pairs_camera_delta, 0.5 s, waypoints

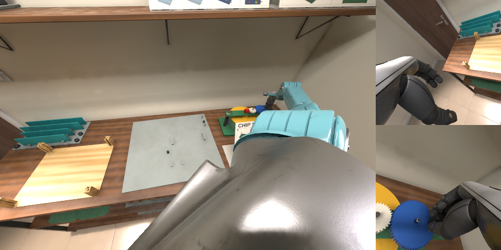R 517 -120 806, 1 65 76, 44 -68 58, 6, tips 14 35 124, 24 58 125, 5 56 126. L -558 252 96, 0 67 74, 89 33 -30, 60, tips 15 -9 125, 23 -84 126, 7 -85 126. Base. Head -49 48. Camera 704, 0 -67 -74

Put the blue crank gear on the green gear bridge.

R: position x=+0 y=+3 z=+3 grip=+3 thumb thumb_x=+0 thumb_y=-1 thumb_z=+0 index index_x=+0 index_y=+2 index_z=+0 middle middle_x=+0 middle_y=+1 middle_z=+0 | L: position x=+0 y=+0 z=+0 grip=+1 thumb thumb_x=+0 thumb_y=+0 thumb_z=+0 index index_x=+0 index_y=+0 index_z=+0 middle middle_x=+0 middle_y=+0 middle_z=+0
